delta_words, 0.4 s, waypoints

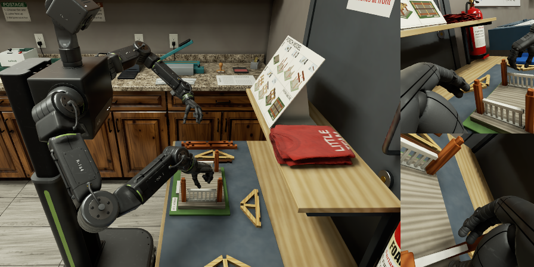R 14 678 809, 17 99 -5, 75 -9 66, 29, tips 12 18 105, 20 60 105, 5 60 105, -8 34 56, -18 33 50. L -41 603 1173, -13 76 -64, -78 32 54, 73, tips 12 4 105, 20 -82 105, 5 -82 105, -8 -34 55, -18 -33 50. Base. Camera 812, 0 50 87, 100 0 0

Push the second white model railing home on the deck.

R left 5 down 2 near 1 tipaway 4 cw 27 tipleft 5 close 1t500500500i500500500m499500500r500500499l500501501 L close 1t500499500i499500500m499500500r500500500l500500500 B500500500
